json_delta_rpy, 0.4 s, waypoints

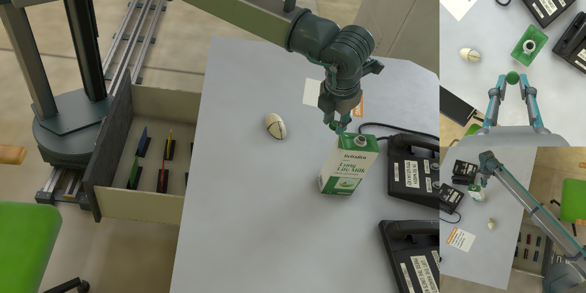R 1024 352 632, -1 32 -95, 100 3 0, 26. Base. Camera 1340 -243 1211, -50 42 -76, 55 83 10

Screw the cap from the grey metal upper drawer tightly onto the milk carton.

{"arm": {"position": {"x": -1.2, "y": -0.5, "z": 1.1}, "rotation": {"roll": 0.0, "pitch": -0.1, "yaw": -0.1}, "grip": 0.00}, "base": {"forward": 65.0, "left": -51.0, "turn_left": 5.6}}
